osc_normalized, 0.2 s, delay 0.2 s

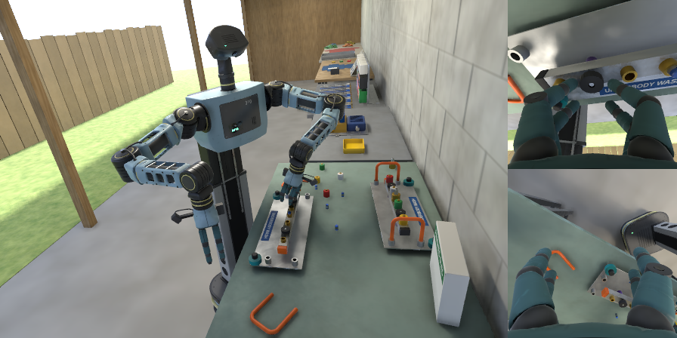R 459 -417 1030, 0 1 -100, -91 42 0, 112, tips 18 -65 131, 19 65 131, -19 65 131, -19 -65 131. L 329 26 929, -28 -12 -95, 39 -92 0, 40, tips 18 28 131, 19 -28 131, -19 -27 131, -19 28 131. Base. Camera 1156 -749 1607, -73 54 -43, 64 76 -12

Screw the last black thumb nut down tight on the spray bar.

[0.000, 0.000, 0.000, 0.000, 0.000, 0.000, -1.00, 0.000, 0.000, 0.000, 0.000, 0.000, 0.000, 0.000, 0.000, 0.000, 0.000, 0.000, 0.000, 0.038, -0.011, 0.000, -0.001, 0.010, 0.691, 0.29, 0.000, 0.000, 0.000, 0.000, 0.000, 0.000, 0.000, 0.000, 0.000, 0.000, 0.000, 0.000, 0.000, 0.000, 0.000]
